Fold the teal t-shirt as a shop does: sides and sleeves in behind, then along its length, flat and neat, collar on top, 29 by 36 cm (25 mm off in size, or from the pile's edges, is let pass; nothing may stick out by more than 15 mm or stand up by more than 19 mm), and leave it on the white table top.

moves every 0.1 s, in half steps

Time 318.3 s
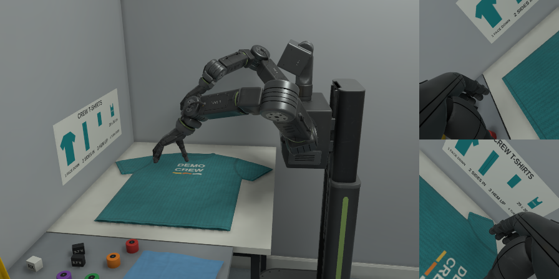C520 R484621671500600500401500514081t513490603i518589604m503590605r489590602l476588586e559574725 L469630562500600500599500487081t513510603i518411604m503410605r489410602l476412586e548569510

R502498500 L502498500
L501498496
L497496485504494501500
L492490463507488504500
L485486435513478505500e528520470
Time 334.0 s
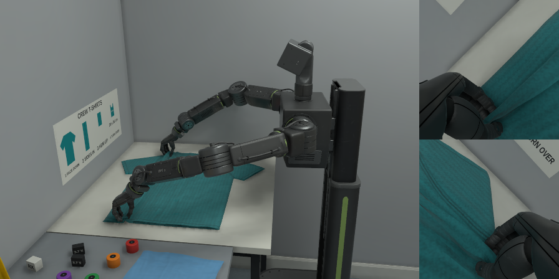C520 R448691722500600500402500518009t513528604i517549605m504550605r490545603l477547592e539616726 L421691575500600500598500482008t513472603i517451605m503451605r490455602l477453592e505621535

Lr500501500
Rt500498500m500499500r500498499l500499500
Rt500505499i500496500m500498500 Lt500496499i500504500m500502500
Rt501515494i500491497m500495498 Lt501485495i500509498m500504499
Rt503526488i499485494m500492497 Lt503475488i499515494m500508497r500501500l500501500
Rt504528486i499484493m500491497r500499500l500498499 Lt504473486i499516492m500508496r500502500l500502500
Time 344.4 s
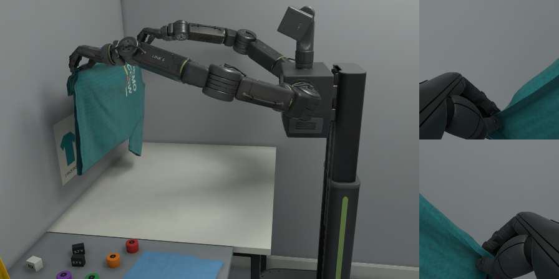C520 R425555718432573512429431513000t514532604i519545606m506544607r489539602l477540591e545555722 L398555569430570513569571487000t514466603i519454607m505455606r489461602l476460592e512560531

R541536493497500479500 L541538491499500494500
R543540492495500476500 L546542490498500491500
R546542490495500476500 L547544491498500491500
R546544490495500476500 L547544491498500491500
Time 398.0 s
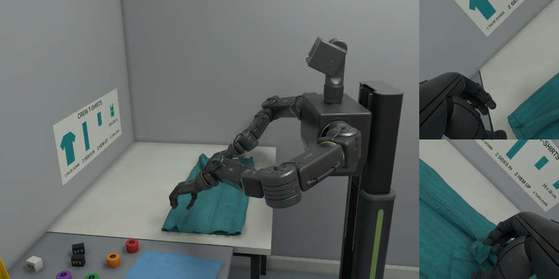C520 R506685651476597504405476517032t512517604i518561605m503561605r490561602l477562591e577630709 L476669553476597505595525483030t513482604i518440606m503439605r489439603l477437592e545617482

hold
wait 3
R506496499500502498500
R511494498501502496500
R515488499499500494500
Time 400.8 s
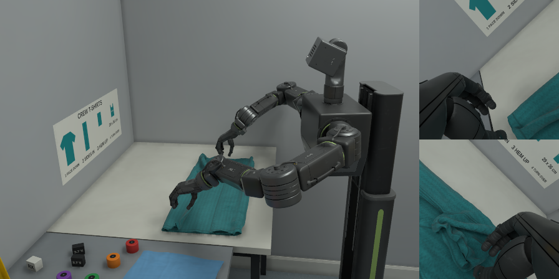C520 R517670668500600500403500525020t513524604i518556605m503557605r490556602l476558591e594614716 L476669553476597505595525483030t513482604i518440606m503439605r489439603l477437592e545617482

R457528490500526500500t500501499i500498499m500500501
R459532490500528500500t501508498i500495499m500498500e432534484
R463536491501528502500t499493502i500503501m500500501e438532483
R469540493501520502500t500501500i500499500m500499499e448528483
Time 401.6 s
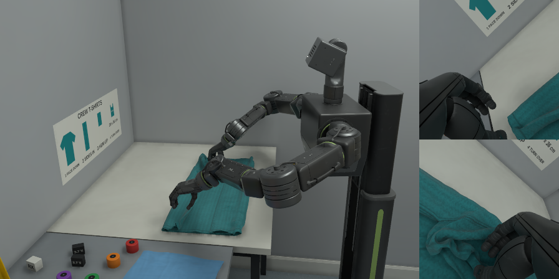C520 R507683666500600500409500542020t512523604i518556605m503556606r490556602l477558591e579624711 L476669553476597505595525483030t513482604i518440606m503439605r489439603l477437592e545617482

R497528497m500500499
hold
hold
hold
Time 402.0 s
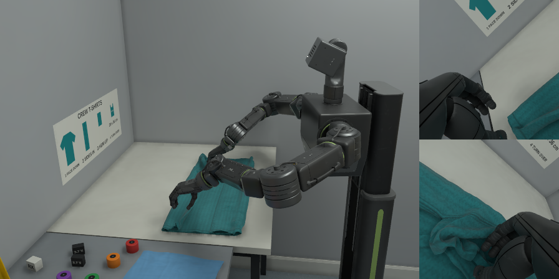C520 R506686665500600500409500542020t513523604i518556605m503556605r490556602l477558591e578625711 L476669553476597505595525483030t513482604i518440606m503439605r489439603l477437592e545617482

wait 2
Rt500504500i500495500m500496500r500495500l500495500
hold
Rt500504500i500494500m500495500r500495500l500495500
Rt500504500i500494500m500495500r500495500l501495500
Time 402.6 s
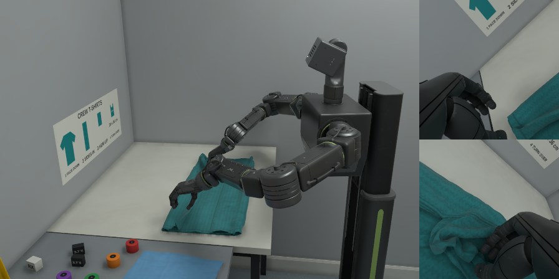C520 R506686665500600500409500542014t513526604i518552606m503552605r490552602l476553591e578625711 L476669553476597505595525483030t513482604i518440606m503439605r489439603l477437592e545617482

Rt500504500i500494500m500495500r500495500l501495500
Ri500494500m500495500r500495500l500495500
Rt500504500i500494499m500495500r500495500l500496500
Rt500504500i500494499m500495500r500495500l500496500
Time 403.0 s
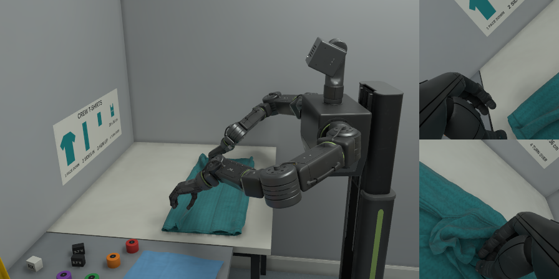C520 R506686665500600500409500542002t513530604i518544606m503546605r490546602l477547591e578625711 L476669553476597505595525483030t513482604i518440606m503439605r489439603l477437592e545617482

Rt500504500i500494499m500495500r500495500l500495500
Rt500505500m500495500r500494500l500495500
Rt500506500m500495500l500495500
Rt500507499
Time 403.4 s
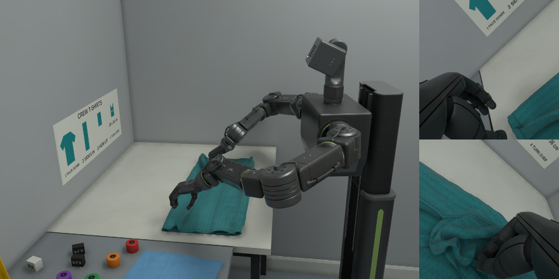C520 R506686665500600500409500542000t512532606i518539604m503541606r489540603l476542592e578625711 L476669553476597505595525483030t513482604i518440606m503439605r489439603l477437592e545617482

Rt500509499m500496499
Rt501512496i499496498m501496498
Rt503525490i498489495m501492496
Rt505537481i497483491m502488493
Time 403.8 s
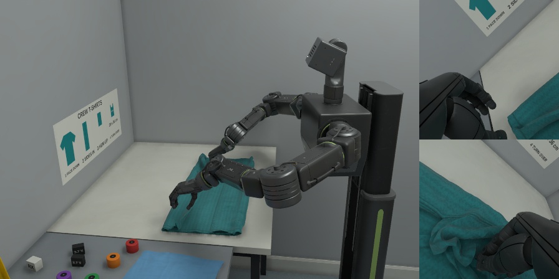C520 R506686665500600500409500542000t512533606i518538604m503542607r490538602l477540592e578625711 L476669553476597505595525483030t513482604i518440606m503439605r489439603l477437592e545617482

Rt506540479i497483491m501487493
hold
Rt506535480
hold
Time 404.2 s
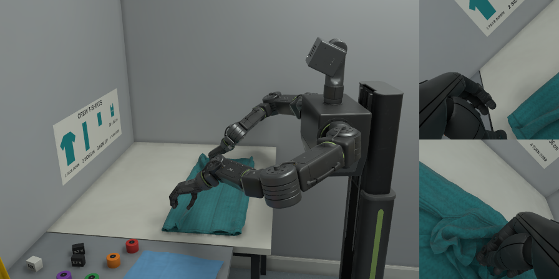C520 R506686665500600500409500542000t511541604i518538604m503543608r490538602l477540592e578625711 L476669553476597505595525483030t513482604i518440606m503439605r489439603l477437592e545617482

Rm501485491
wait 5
R502496499
R507492498
R512488495
R516486494
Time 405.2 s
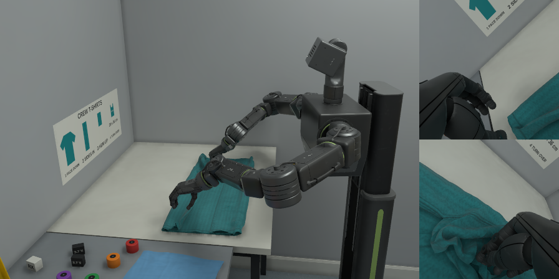C520 R507685665500600500409500542000t511541604i518538604m503543608r490538602l477540592e578625711 L476669553476597505595525483030t513482604i518440606m503439605r489439603l477437592e545617482

R521488491
R525492490
R525496490
R525498490
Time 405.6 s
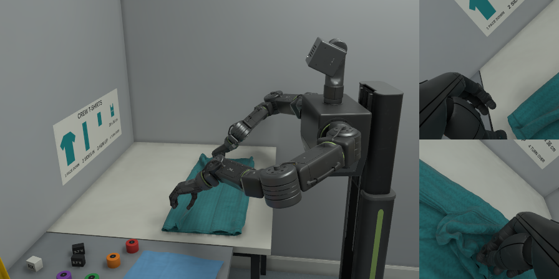C520 R510684664500600500409500542000t511541604i518538604m503543608r490538602l477540592e580624712 L476669553476597505595525483030t513482604i518440606m503439605r489439603l477437592e545617482

R523498491
R518498494
R513498497
R507500498
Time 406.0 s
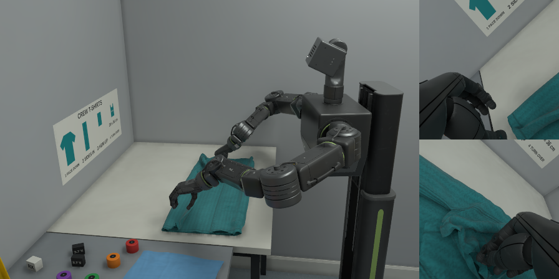C520 R513684663500600500409500542000t511541604i518538604m503543608r490538602l477540592e581624712 L476669553476597505595525483030t513482604i518440606m503439605r489439603l477437592e545617482

hold
hold
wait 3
R506498499499498498500
R511498498
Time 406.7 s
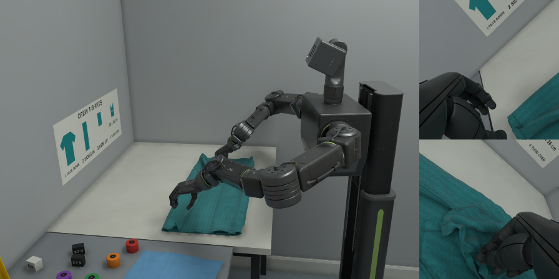C520 R514684663501600500409501542000t511541604i518538604m503543608r490538602l477540592e581624712 L476669553476597505595525483030t513482604i518440606m503439605r489439603l477437592e545617482

R515498497498494493500
R521500497496492491500
R524500495495492488500t506531482
R526500496495492488500
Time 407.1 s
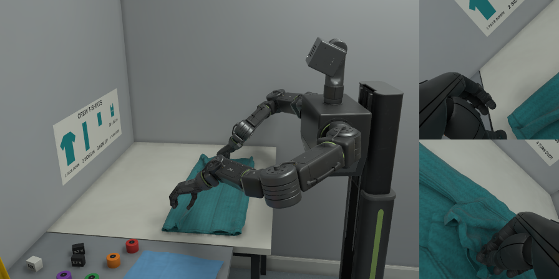C520 R517684663506600498408506538000t511541604i518538604m503543608r490538602l477540592e583623713 L476669553476597505595525483030t513482604i518440606m503439605r489439603l477437592e545617482

R522500495495492488500
R517500496496492491500
hold
hold
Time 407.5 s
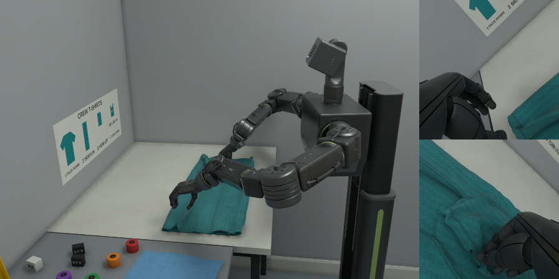C520 R519684662511599496407511535000t511541604i518538604m503543608r490538602l477540592e584622713 L476669553476597505595525483030t513482604i518440606m503439605r489439603l477437592e545617482

hold
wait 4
R506500501500498498500
R509502506499496498500
R516502510499492498500
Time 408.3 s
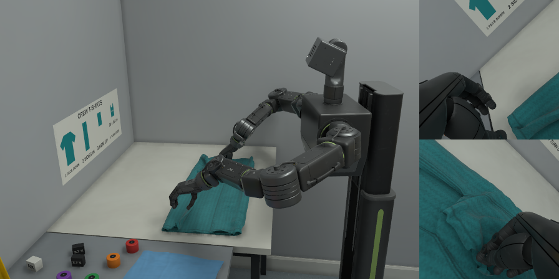C520 R520685663512599496407512533000t511541604i518538604m503543608r490538602l477540592e585622714 L476669553476597505595525483030t513482604i518440606m503439605r489439603l477437592e545617482

R519502515499490498500
R523502516499486498500
R522504518499486498500
R519504515499488498500
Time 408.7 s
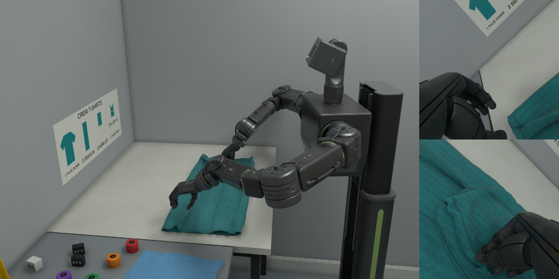C520 R523685665513599496405514527000t511541604i518538604m503543608r490538602l477540592e590619715 L476669553476597505595525483030t513482604i518440606m503439605r489439603l477437592e545617482

R516504510500490498500
R511502507500494498500
hold
R504498501
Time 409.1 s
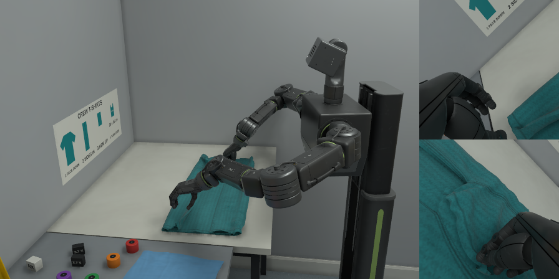C520 R525686667515599497404515523000t511541604i518538604m503543608r490538602l477540592e592618715 L476669553476597505595525483030t513482604i518440606m503439605r489439603l477437592e545617482

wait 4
Rt506528483i497484491m502486492r500501500l500501500
Rt504514492i499495497m501496496r499506500l499505501
Rt502493500i500509501m501507498r500511500l499512501
Rt503486501i500515501m501512498r499516500l500515500
